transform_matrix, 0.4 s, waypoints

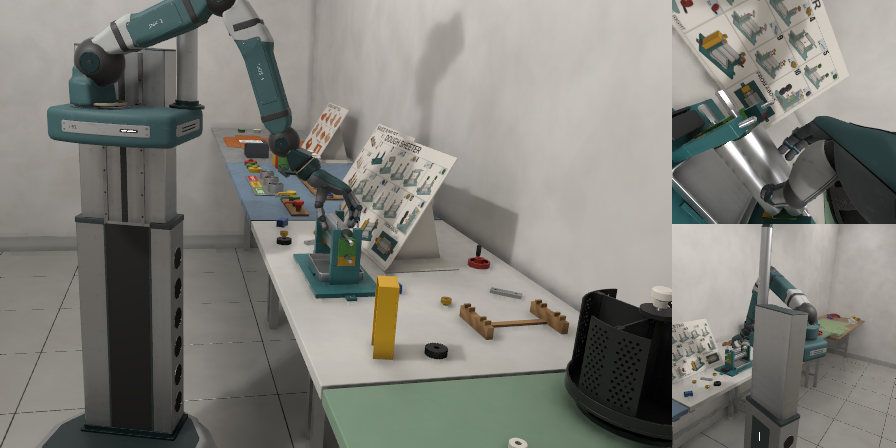R 71 591 985, 27 19 -95, -34 94 9, 48, tips 16 15 124, 21 78 126, 5 79 126. Base. Camera 1558 685 1389, -96 -6 -26, -8 99 6
matrix: -0.904 -0.335 0.267 0.071 -0.292 0.938 0.189 0.591 -0.314 0.093 -0.945 0.985; gripper: 0.048; thumb: 0.016 0.015 0.124; index: 0.021 0.078 0.126; middle: 0.005 0.079 0.126
base: 0.000 0.000 0.000

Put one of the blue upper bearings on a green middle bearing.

matrix: -0.904 -0.336 0.265 0.066 -0.293 0.937 0.188 0.579 -0.312 0.092 -0.946 1.056; gripper: 0.037; thumb: 0.016 0.021 0.124; index: 0.021 0.072 0.126; middle: 0.005 0.074 0.125
